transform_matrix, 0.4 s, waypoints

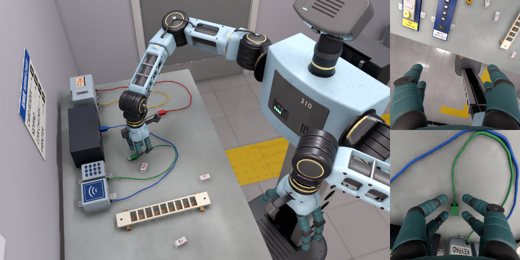R 459 -343 36, 3 0 -100, -2 100 0, 25, tips 19 -21 131, 19 21 131, -19 21 131, -19 -20 131. L 345 223 294, 0 0 -100, 0 -100 0, 112, tips 19 66 131, 19 -66 131, -19 -66 131, -19 66 131. Base. Camera 722 420 983, -37 -57 -74, -83 55 0
right matrix: -0.999 -0.015 0.033 0.459 -0.015 1.000 -0.004 -0.343 -0.033 -0.005 -0.999 0.036; gripper: 0.025; thumb: 0.019 -0.021 0.131; index: 0.019 0.021 0.131; middle: -0.019 0.021 0.131; ring: -0.019 -0.020 0.131
left matrix: 1.000 0.001 -0.002 0.345 0.001 -1.000 0.000 0.223 -0.002 0.000 -1.000 0.294; gripper: 0.112; thumb: 0.019 0.066 0.131; index: 0.019 -0.066 0.131; middle: -0.019 -0.066 0.131; ring: -0.019 0.066 0.131
base: 0.000 0.000 0.000

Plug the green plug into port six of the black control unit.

right matrix: -0.999 -0.015 0.035 0.458 -0.015 1.000 -0.004 -0.343 -0.034 -0.004 -0.999 0.016; gripper: 0.026; thumb: 0.019 -0.021 0.130; middle: -0.019 0.021 0.130; ring: -0.019 -0.021 0.131
left matrix: 1.000 0.001 -0.002 0.345 0.001 -1.000 0.001 0.223 -0.002 -0.001 -1.000 0.294
